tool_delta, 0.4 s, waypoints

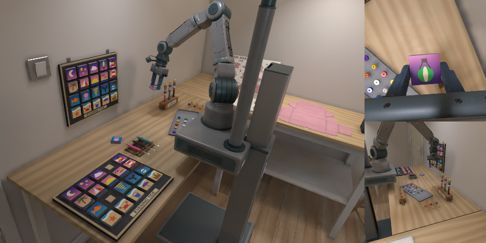R -109 529 1366, -19 97 -14, -64 -1 77, 49. Base. Camera 1536, 5 48 87, 100 -9 0

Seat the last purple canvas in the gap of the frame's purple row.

R608422556514501444494 B500500500
